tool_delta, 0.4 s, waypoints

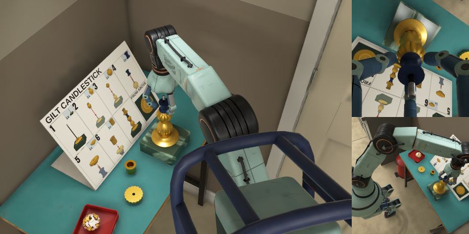R -38 930 846, 0 100 -1, -51 0 -86, 43, tips 0 -30 146, 26 15 146, -26 15 147. Base. Camera 1144, 0 76 65, 100 0 0

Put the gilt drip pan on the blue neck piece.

R500500476500500500501t500500500i501501500m499501500 B500500500
